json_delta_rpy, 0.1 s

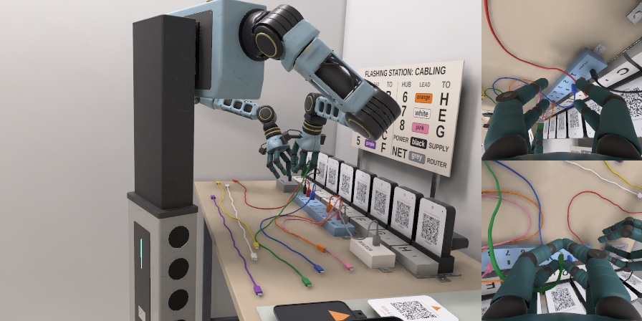R 353 -38 155, 5 34 -94, 28 90 34, 0, tips 19 -3 131, 19 6 132, -19 8 130, -19 -10 131. L 413 92 113, 4 -50 -87, 100 10 -1, 38, tips 18 27 131, 19 -27 131, -19 -27 131, -19 27 131. Base. Camera -546 -959 407, 58 80 -18, 81 -58 3

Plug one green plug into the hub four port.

{"right": {"position": {"x": 4.5, "y": -2.6, "z": -1.1}, "rotation": {"roll": -3.7, "pitch": 0.8, "yaw": -1.4}}}
